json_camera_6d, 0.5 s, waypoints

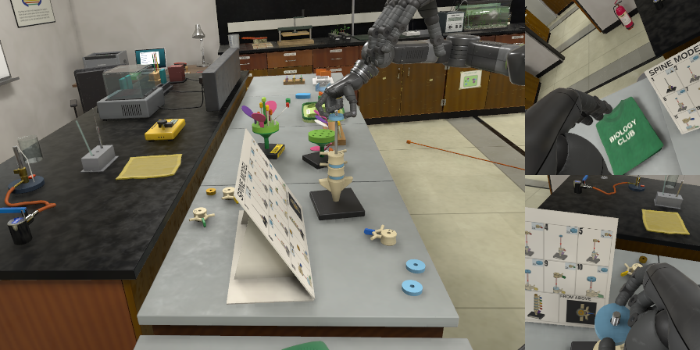R 209 -157 1202, -7 99 -8, -96 -5 26, 23, tips 17 21 107, 17 73 108, 7 45 63, -10 43 56, -22 41 51. L 240 -202 705, 7 91 41, 98 -13 14, 96, tips 15 12 123, 21 -106 124, 4 -106 125, -13 -107 122, -28 -104 102. Base. Camera 638, -7 -91 -40
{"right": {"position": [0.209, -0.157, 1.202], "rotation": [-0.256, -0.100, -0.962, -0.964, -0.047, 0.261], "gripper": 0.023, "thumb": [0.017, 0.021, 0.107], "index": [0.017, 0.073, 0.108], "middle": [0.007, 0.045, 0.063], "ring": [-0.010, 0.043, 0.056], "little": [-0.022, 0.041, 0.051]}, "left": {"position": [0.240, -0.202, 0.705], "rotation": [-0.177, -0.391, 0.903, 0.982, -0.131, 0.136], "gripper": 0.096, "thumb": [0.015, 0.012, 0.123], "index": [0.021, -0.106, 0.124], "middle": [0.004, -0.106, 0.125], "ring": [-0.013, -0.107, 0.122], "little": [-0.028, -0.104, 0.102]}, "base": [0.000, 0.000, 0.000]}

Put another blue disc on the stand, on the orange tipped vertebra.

{"right": {"position": [0.212, -0.107, 1.225], "rotation": [-0.255, -0.100, -0.962, -0.964, -0.047, 0.261], "gripper": 0.008, "thumb": [0.017, 0.028, 0.105], "index": [0.018, 0.065, 0.105], "middle": [0.007, 0.045, 0.063], "ring": [-0.011, 0.043, 0.056], "little": [-0.021, 0.041, 0.052]}, "left": {"position": [0.240, -0.202, 0.705], "rotation": [-0.177, -0.391, 0.903, 0.982, -0.131, 0.136], "gripper": 0.096, "thumb": [0.015, 0.012, 0.123], "index": [0.021, -0.106, 0.124], "middle": [0.004, -0.106, 0.125], "ring": [-0.013, -0.107, 0.122], "little": [-0.028, -0.104, 0.102]}, "base": [0.000, 0.000, 0.000]}
